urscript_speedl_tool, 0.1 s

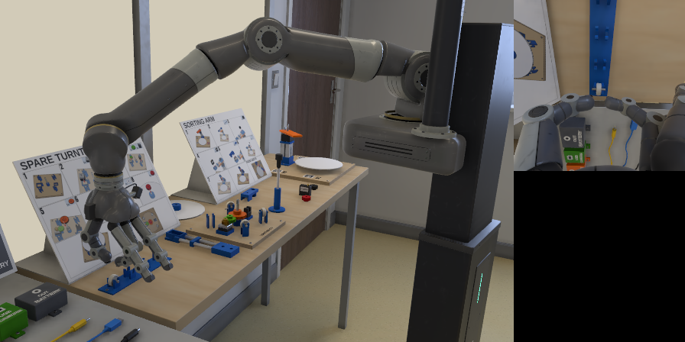R -301 493 999, 0 100 0, 89 0 -46, 16, tips 0 -20 158, 30 124 157, 0 19 160, -30 125 157. Base. Camera 1356, 1 27 96, 100 -3 0

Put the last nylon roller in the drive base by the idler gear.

speedl(in_tool([0.006, 0.008, 0.040, 0.00, 0.00, 0.00]), a=5)
rq_move(229)
set_thumb([0.000, 0.000, 0.000])
set_index([0.000, 0.000, 0.000])
set_middle([0.000, 0.000, 0.000])
set_ring([0.000, 0.000, 0.000])
set_base([0.000, 0.000, 0.00])
